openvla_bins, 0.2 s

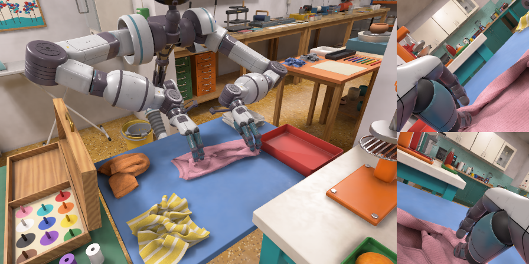R -2 87 909, 30 95 12, 23 5 -97, 11, tips 22 41 154, 30 72 155, 6 73 154. L 210 54 957, 34 94 3, -14 2 99, 13, tips 21 -41 153, 30 -74 154, 6 -74 154. Base. Camera 585, -5 -86 -51

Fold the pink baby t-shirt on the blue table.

129 128 127 128 128 128 32 127 128 127 128 129 128 128 129 128 128 128 127 128 128 128 39 128 128 128 128 127 128 128 127 128 128 128 128
